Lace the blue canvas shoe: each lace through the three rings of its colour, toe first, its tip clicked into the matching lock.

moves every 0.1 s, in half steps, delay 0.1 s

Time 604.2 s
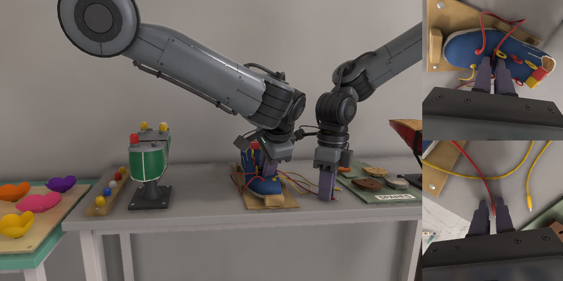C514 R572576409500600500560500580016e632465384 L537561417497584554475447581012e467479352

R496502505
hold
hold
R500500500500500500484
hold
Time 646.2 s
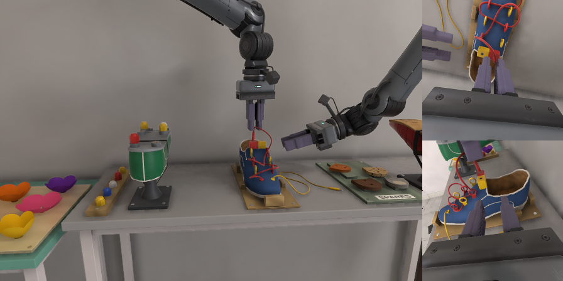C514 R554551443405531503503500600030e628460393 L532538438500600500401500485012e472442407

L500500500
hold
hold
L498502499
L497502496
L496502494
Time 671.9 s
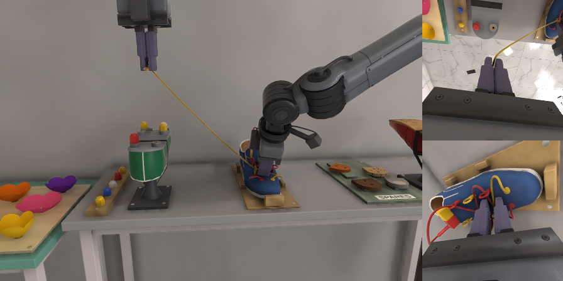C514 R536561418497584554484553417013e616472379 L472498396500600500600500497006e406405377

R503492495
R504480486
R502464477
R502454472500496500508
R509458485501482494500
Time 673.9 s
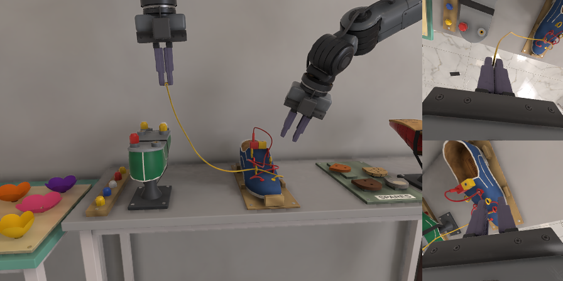C514 R553540424470589535593536488021e646447396 L484508400503599511597494526006e413413385

R497504507517450501500 L569560521520450490500
R497504505519450502500 L569562521520450490500e557562538
R497504505519450502500 L569562521520450490500
R497504505519450502500 L568560521519450491500
R497504505518452504500 L566558520519450491500
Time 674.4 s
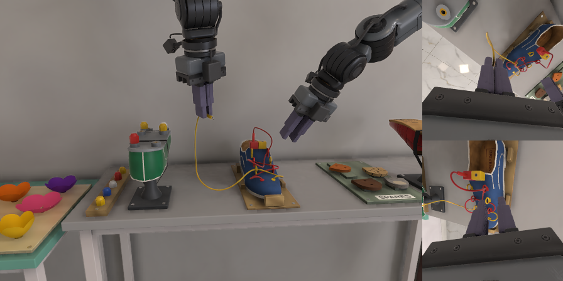C514 R552541426452582531585535539021e649441398 L503526406502595531572478565006e430432395

R498506504518452504500e500484513 L565556521519450491500
R498506504521450503500 L562552522520450494500
R498504504521450503500 L558548523521450499500
R499504502518450504500 L557540524520450500500e594600449
R499506502519450502500 L554534525521450503500e587598426
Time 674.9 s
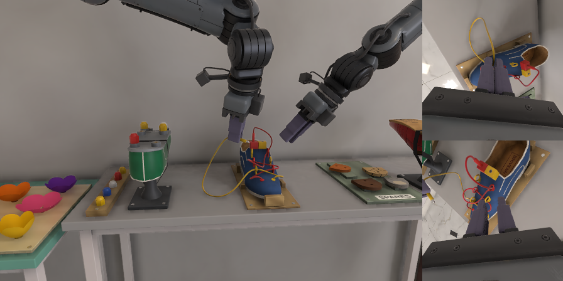C514 R551543427437576519555526579021e648437402 L520540413487588546533461586006e455458390

R497506501519450502500 L546532524519450507500e587580428
R499506502519450502500 L542530519518450508500
R501506503519450502500 L536524521517456506500
R501506503517452501500 L529520522515466505500
R499506502516454503500e482500511 L511522523509480504500
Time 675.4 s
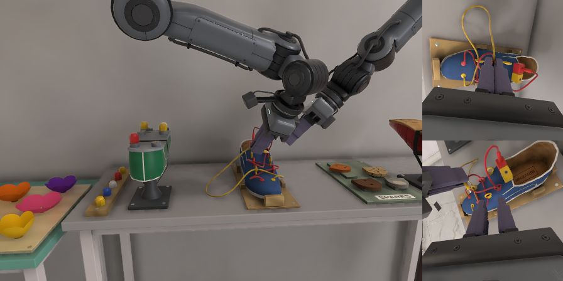C514 R551545427431573500511510599021e642434408 L531548418461578548498447585006e479470379

R501506503516458503500 L499522522504490502500
R500504500513470501500 L492518518
R500502500506482501500 L491514514
R500502500502492501500 L497508507
hold
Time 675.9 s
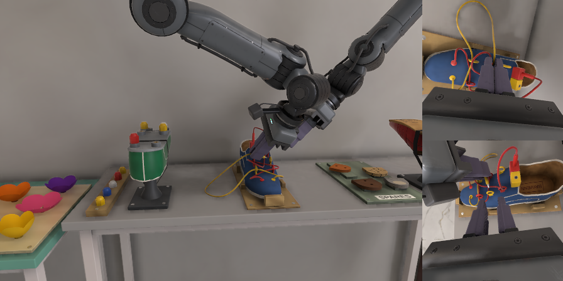C514 R551545428431572490485500599021e638434410 L530552422458577547495446584006e482468383

hold
hold
L504504502499502497500
L507510503501504494500
L511510505502502492500
L514508502500498491500
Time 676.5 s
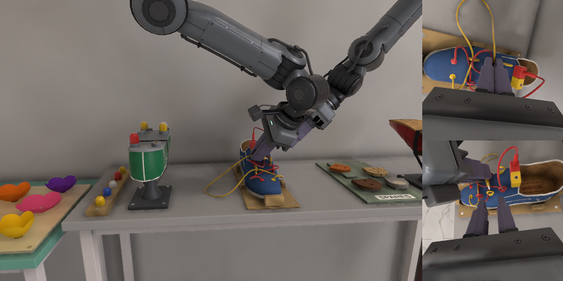C514 R551546428431572490486500599021e639434410 L532553423461578548495446584006e482466385

L514506502501496489500
R500500500501498498492 L514506502501496489500
R496510498501494498500 L510508502501498487500
R490522498502492496500 L508506502504500482500
R485534495501488494500 L505504503503502479500
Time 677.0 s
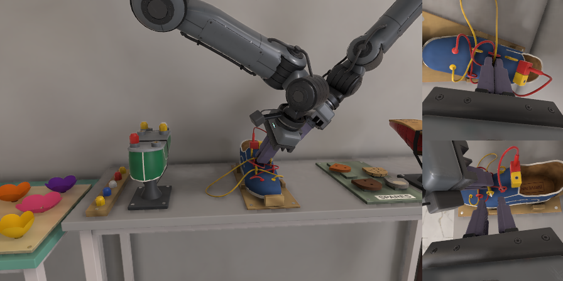C514 R551547427432573488483500598021e636435411 L535555424469582548486446583006e480464387

R482540496501484494500 L504506502503502479500
R486534498501488494500 L504504502503502479500
R489524495500494496500 L504504502503502479500
R491518496 L504504502504500482500
R490514498 L504504502502500486500
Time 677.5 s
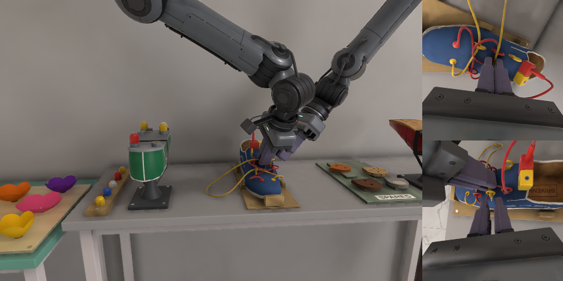C514 R547556426437576482473501596013e626440412 L536557424486585551477447581006e472459393

R492510498 L504502502
R494508499
R496506498 L504502502501500498500
hold
hold
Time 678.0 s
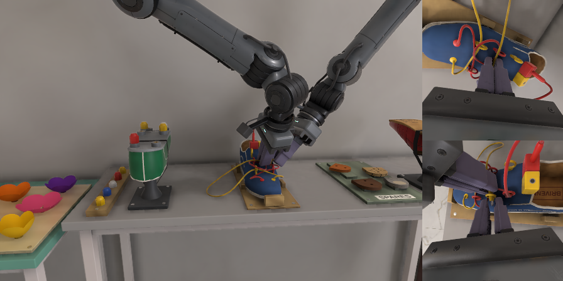C514 R545558426437576482473501596013e624441412 L537557424490585552474447581006e471458394

R502500501500500500487
hold
hold
hold
hold
hold
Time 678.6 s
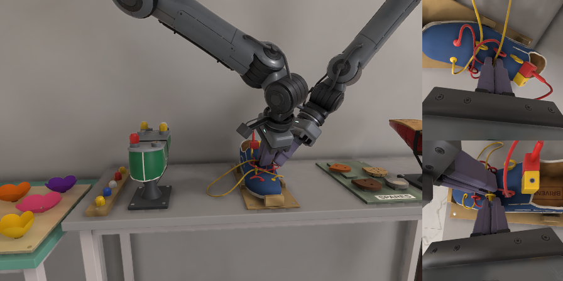C514 R545558426437576482473501596006e624441412 L537557424491585552474447581006e471458394

R500498500
hold
hold
L502500501500500500510
L502500501500500500507
hold
R500500500
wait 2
R502500501
R507502503501500503500 L499502502501502498500
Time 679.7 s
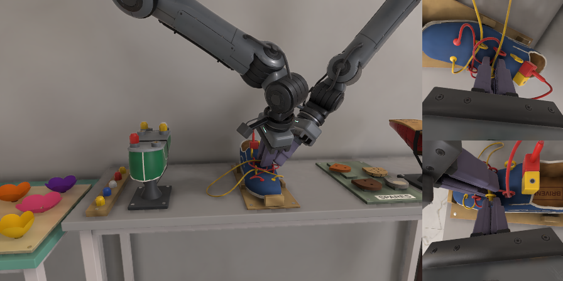C514 R545558426437576482473501596006e624441412 L537557424491585552474447581013e471458394

R514502504500498504500 L497502501503504495500
R518502504499500506500 L496502500503506493500
R520500505 L496502500503506495500
R526496506501500494500 L496502500500502496500
R532492508503500484500
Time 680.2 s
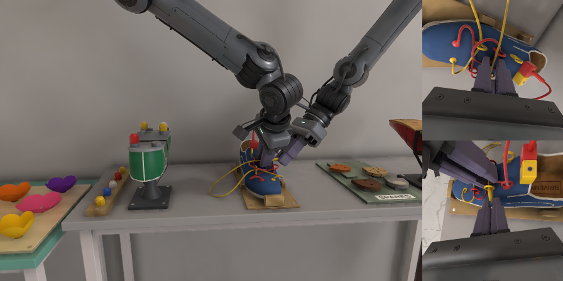C514 R550558427435574482473500596006e627441411 L537557424497584554475447581013e468455397

R536490508504508478500e529474505 L497502501500500500500
R537494502503516475500e534480498
R533504491498530475500
R523512484494542480500
R522516477495548482500
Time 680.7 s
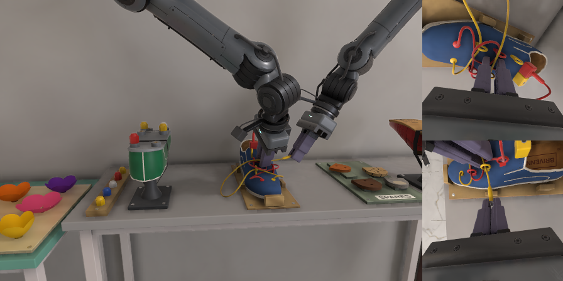C514 R559557427450586492491504600006e635437410 L536557424498584554474447581013e468455397

R522516477495548482500
R522516477493548481500
R521516479493548481500
R524516476496548480500
R523516475496548480500
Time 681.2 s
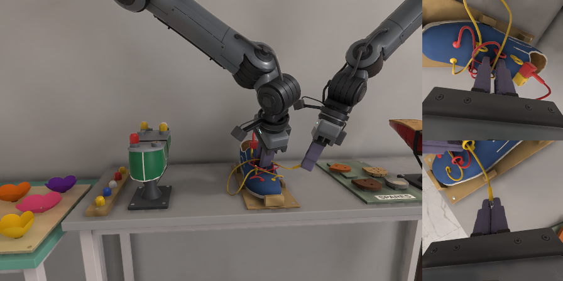C514 R565562421466594507538507592006e640442405 L536557424497584554474447581013e468455397

R523516475493548481500
R523514475493546481500
R519514478494542484500
R514518484497534488500
R509524491497520492500
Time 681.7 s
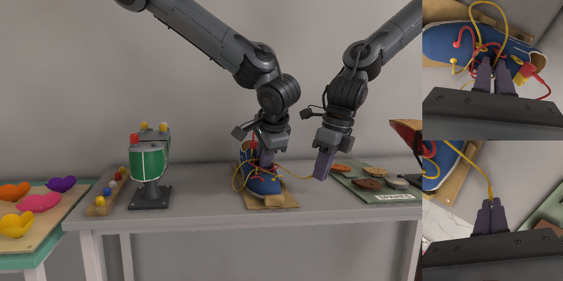C514 R571566414487598512574502567006e638448401 L536557424497584554474447581013e468455397

R502526496499508497500
R499524502
R497520501500500500528
R499512502
hold
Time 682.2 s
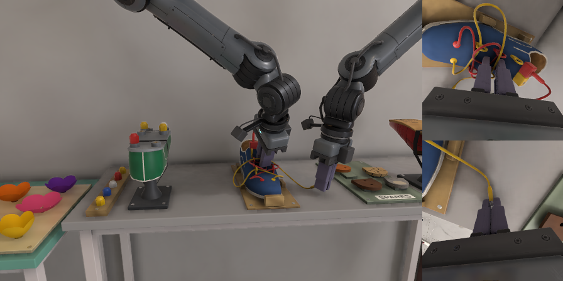C514 R572572413490599512578500562006e635451400 L536557424497584554474447581013e468455397

R500500500
hold
hold
hold
hold
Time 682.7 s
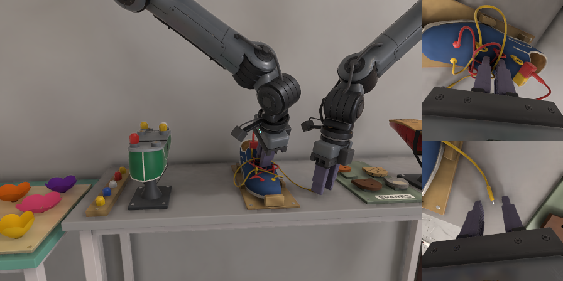C514 R572573413490599512578500562034e635451400 L536557424497584554474447581013e468455397

hold
hold
R495504506497498496482
R488506512493494492500
R481506518491490491500
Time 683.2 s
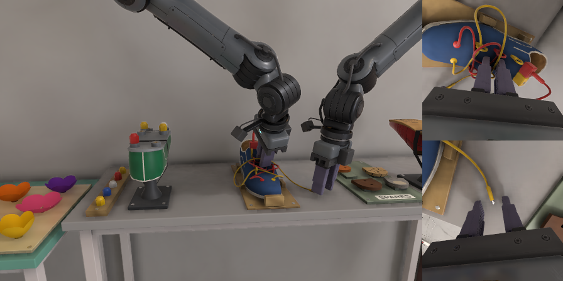C514 R571573414492599510577500563034e631452401 L536557424497584554474447581013e468455397

R482508520487488490500
R483510518487488490500
R483508518491490491500
R488506512
R491504509499498497500
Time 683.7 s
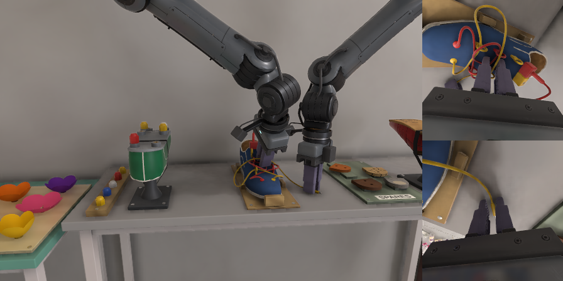C514 R567576419499600500571500571016e618453404 L536557424497584554474447581013e468455397

hold
R497500501
hold
R499500502500500500484
hold
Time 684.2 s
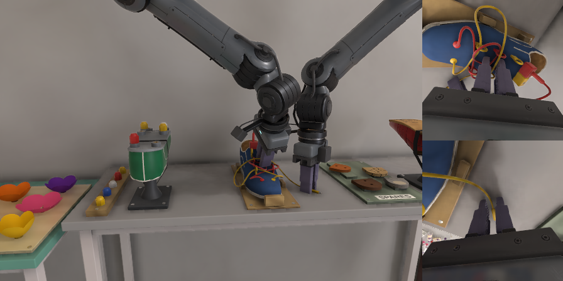C514 R566576420500600500570500571016e616453405 L536557424497584554474447581013e468455397

hold
hold
hold
hold
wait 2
R502490501
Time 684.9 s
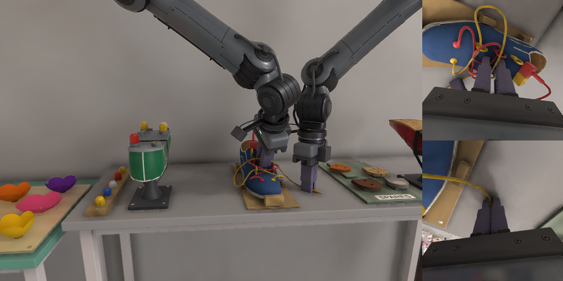C514 R566576420500600500570500571006e616453405 L536557424497584554474447581013e468455397

R505478504500502500500
R511460510500504500500
R515442509500506500500
R519426511500510500500
R521416507498512499500
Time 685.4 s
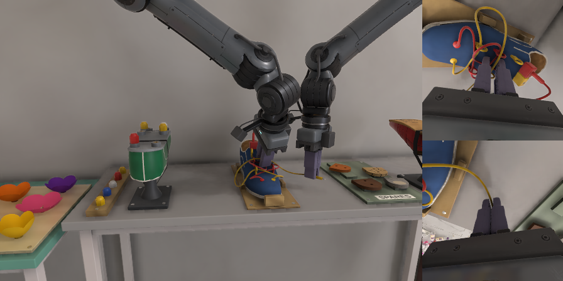C514 R569563422500600501574499568006e626446408 L536557424497584554474447581013e468455397

R521410503498514499500e549452514
R521410497498518499500e549452509
R520410490498520499500
R520410485498522499500
R522412482500526500500
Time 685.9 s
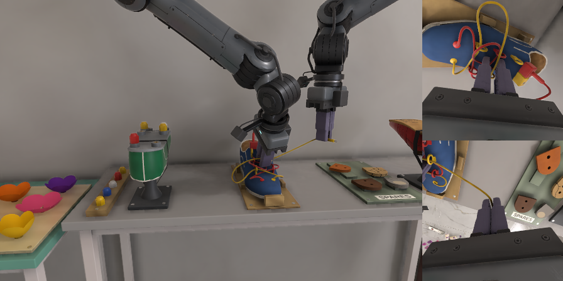C514 R575537421500600500584500554006e640434409 L536557424497584554474447581013e468454397

R525416483500530500500
R527424484498532499500e538458498
R530432483498532499500e533444504
R532440484498532499500e531436505 Le506496505
R528450487498530499500e527448499
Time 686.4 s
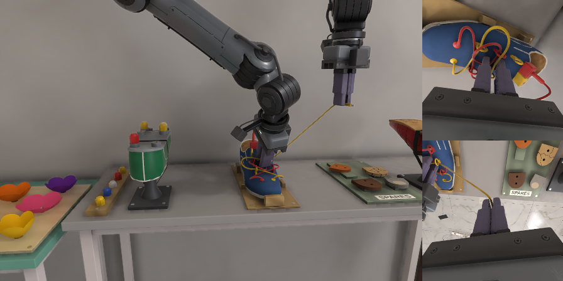C514 R583516416500600500596500526006e651420409 L536557424497584554474447581013e469454397

R519464491498522499500e521466497
R512478493500514500500e512478497
R508490497e505488498
Re502492501
hold
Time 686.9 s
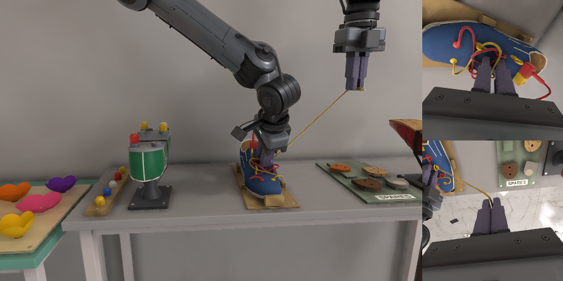C514 R587511414500600500599500514006e654414408 L536557424497584554474447581013e469454397

hold
hold
L498492495
L500480487
L501464478
L502454472499504502507
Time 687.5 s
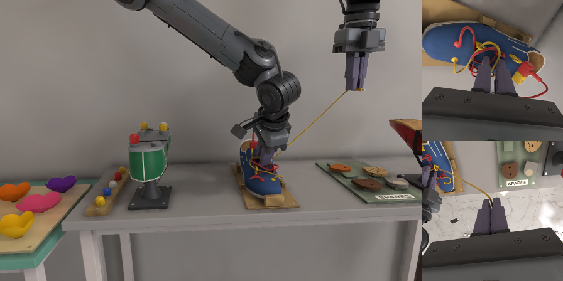C514 R586511415500600500599500515006e654414408 L536554422497584554474447581013e466454397

L493458477499520506500
L485470489499536513500
L479480501499544517500
L480488506497548516500
L477492507497550516500e502430547
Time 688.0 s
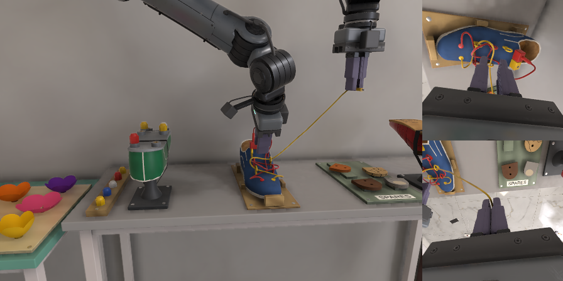C514 R587511415500600500599500515006e654414408 L533545418504585553504447585020e461444404

L475492506499550517500e498436537
R500498500 L476490504496550518500e480452519
R498500499500502500500 L474492503496550518500e467464509
R494504499502506501500 L475492506497550516500e465470504
R488510501503512504500 L476490504497550516500e462472500
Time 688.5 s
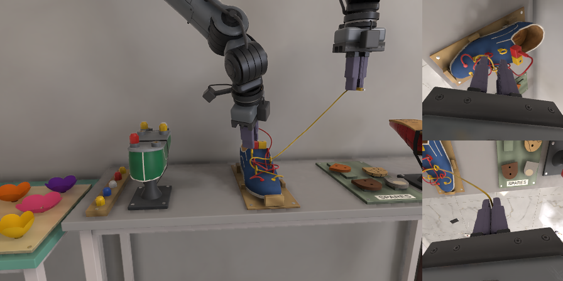C514 R586511415500600500599500513006e653415408 L526542420514588546552454572020e455430409

R477518502508524506500 L476490504499550517500e462478496
R468526503514534509500 L476492504500550515500e461482493
R459530503515540511500 L481494507502552514500e463488489
R456532504516544512500 L485496508507552512500e464490488
R455534506516546512500 L492498512513552506500e464496483
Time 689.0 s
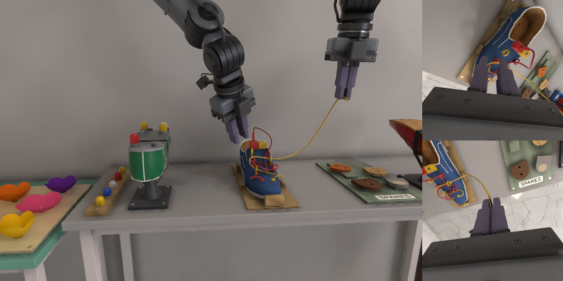C514 R578517416494599511598508484006e650422408 L520540422521590538586464537020e445426407

R458534505516546512500 L497500512516550503500e464504479
R458532505518546513500 L499500511520550500500e464508477
R458532505518546513500 L503500512521550499500e465510475
R458532505516546512500 L502500514520550500500e468512474
R460532506517546510500 L501500512520550500500e471514473
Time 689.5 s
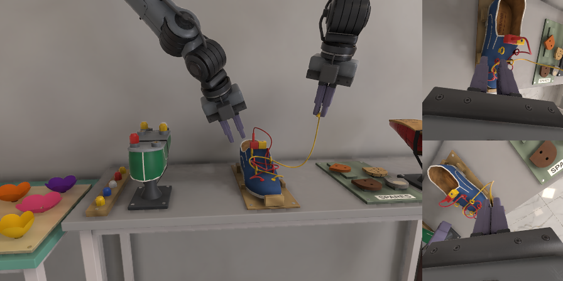C514 R566527417492595531581524446006e641435407 L520540425538584538593464487020e436428401

R459532507518546508500 L501502512521550499500e472514474
R456530508518546508500 L500502509519552498500e477510478
R457530511519546507500 L502500510518550500500e481510480
R457528513519548502500 L502502510520550500500e485514480
R457526513520548500500 L501502507520550500500e490512484
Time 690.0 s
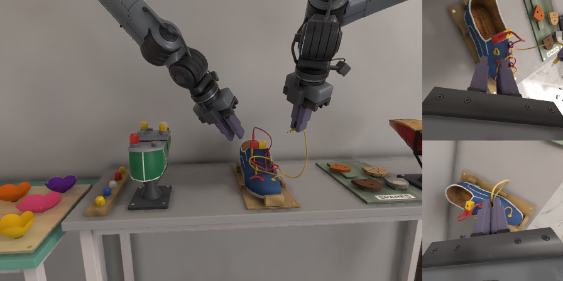C514 R554535420503588548548541422006e624455401 L520540428555578530574471440020e430431395

R454528514521546499500 L497502507520550500500e494510489
R457526517520546496500 L500502509521550499500e501506498
R459524516518544495500 L500502509518550500500e512496512
R467522513515536496500 L500502509518550500500
R477518516512526497500 L499502511520550500500e519492520
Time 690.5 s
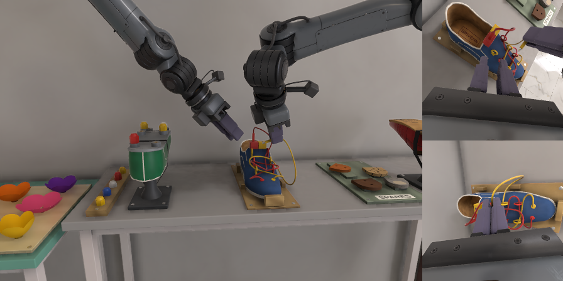C514 R542543423529578556513554417006e600468389 L520541430567573514536485408020e432431396

R492518518507516499500 L499502506518546500500e517498515
R500518520 L500502504516542499500
R504516520502502501500 L499502506511530501500
R506514516 L500500504506518501500
L498502499503510499500
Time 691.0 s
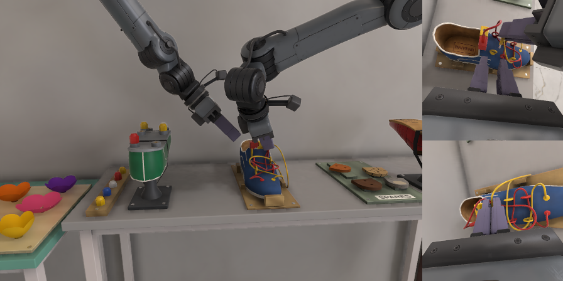C514 R541548429536574556504559419006e594465392 L520541432569572499500499400020e437430400

hold
hold
hold
R498504504499498502500
R495508506498496504500
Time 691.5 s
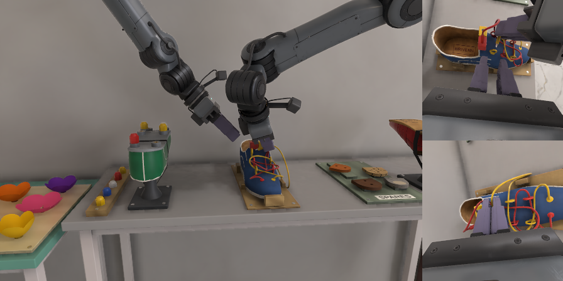C514 R541549429535575556505559419006e594465393 L520542432570572498497500400020e437430401

R490508507499496506500
R485508504500500509500
R486508502500502509500
R486506502499502511500 L500500500502500501493
R488506503499500513500 L504510500501502503500
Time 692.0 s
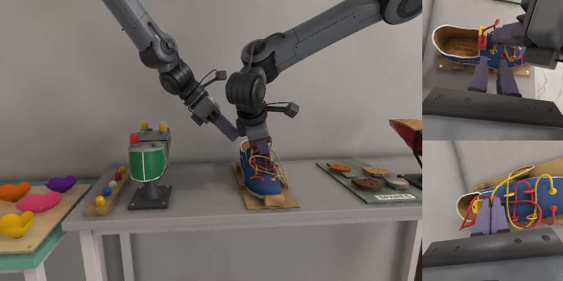C514 R537551430529578556500559419006e593463395 L520542432569572498497500400020e437430401

R490506502500498515500 L509522500500504504500
R495506502500496518500 L516534499499508506500
R495504502500494520500 L520542500499510506500
R495504502501494521500 L517534501500508504500
R493504501501494521500 L513524500
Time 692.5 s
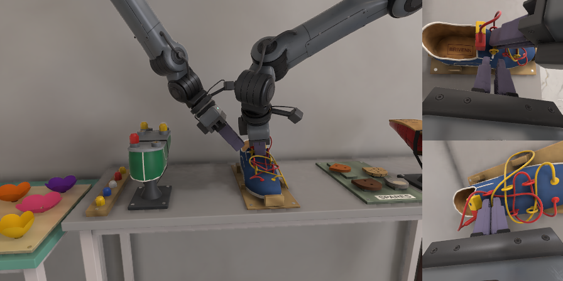C514 R536552431513581558493559419006e599458401 L524550432566575493490500400013e446435403

R494504499500494518500 L510518498501500503500
R497502501500496513500 L510514498
R499502502499498506500 L510510498
L507508499
R498500499 L502506501
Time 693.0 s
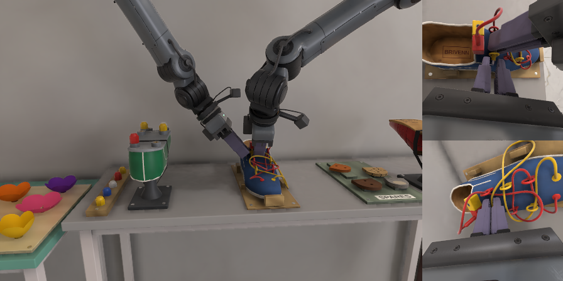C514 R535553431503582558490558419006e602454405 L526554431565576494490500400013e450438403

L500502500
hold
L500500500500502500487
hold
L500498500500500500500
hold
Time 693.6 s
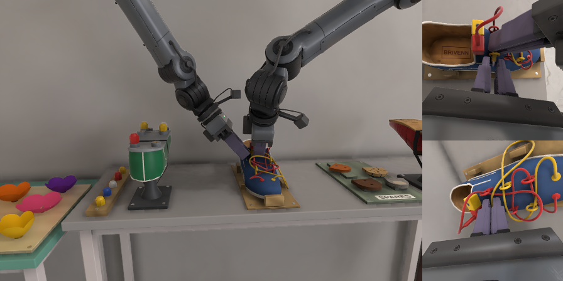C514 R535553431503582558490558419006e602454405 L526554431565576493489500401008e450438403

hold
L502500501
hold
hold
hold
R500500500500500500510
R500500500500500500507
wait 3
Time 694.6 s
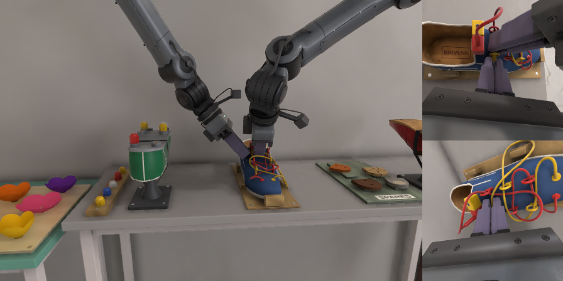C514 R535553431503582558490558419013e602454405 L526554432565576493490500401006e450438403

hold
R500500500501500503500 L496500500
R502500501500498504500 L487500500501500503500
R504502502501494507500 L481498502501500507500e486496498
R504502500501494507500 L479496503500500509500e484494497
R504500500500496504500 L473492501501500516500e487480505
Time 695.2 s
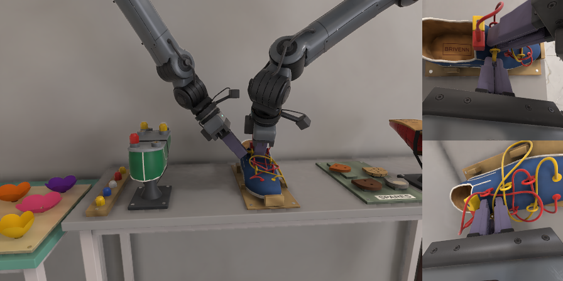C514 R535553431498581558490558419013e604451407 L523554432562578494490500401006e448437403

L468484503503500528500
L463478503503498532500
L462476502502496529500e483466508
L456472495501492521500e464476492
L450466490500484509500
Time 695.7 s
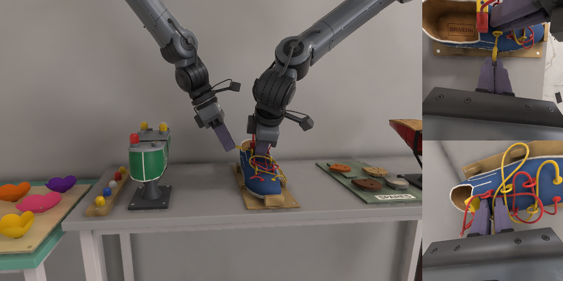C514 R535553431497581558490558419013e604451408 L514549432542591497492500400006e442428405

L446460488500482500500
L448456489500484496500
L455448492499488493500
L460442495500494491500
R500500500 L466440497501498489500
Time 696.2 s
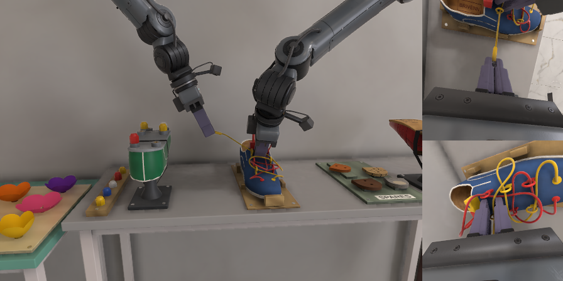C514 R535553431497581558490558419013e605451408 L500536429543590503506500400006e424419396

L469440496501500489500
L474448499500500491500
L482462500
L491480500499500497500
L498492499
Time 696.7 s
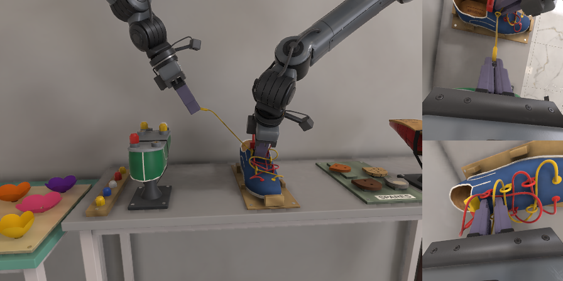C514 R535553431497581558490558419013e604451408 L493522429550587504507500400006e416412389

hold
hold
hold
R501492494
R500480487
R502466477499500502500
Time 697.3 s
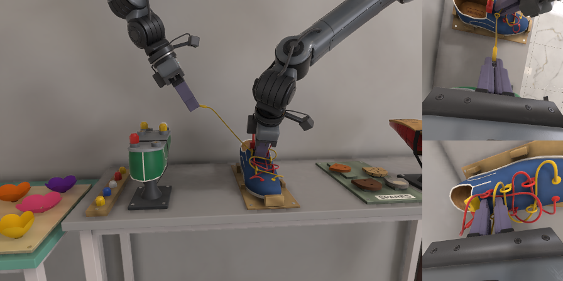C514 R536552430497581558490558419013e606451408 L493522429550586503507500400006e416411389

R501456470498498504505
R502454481493494515500e538466522
R501458498487488527500e546432543
R502464514483484536500e556414546
R501468516480480544500e575428524 L502500501501500498500
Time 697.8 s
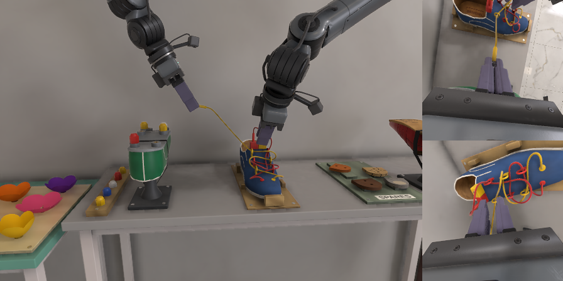C514 R536540426481583552487550415018e618438415 L493522429550586503507500400006e415412389

R500468518479478545500e593460495 L510504502501500494500
R500466520479480545500e596484474 L524508505501500489500
R501464522481480546500e581488474 L547510509501502483500
R501462522481478546500 L564512514503500475500
R503460521482478544500 L571514518503500470500
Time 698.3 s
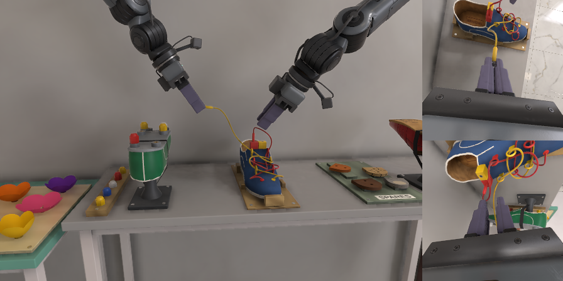C514 R536531431439574528488527404018e640431411 L500524431559581504506500400006e418417390

R504460520479480545500 L571516518503500470500
R504462520479480545500 L571514518503500470500
R507462519480480544500 L570514515501500470500
R501468516483482541500 L569514517503500470500
R499480513485484533500 L566514515502498472500
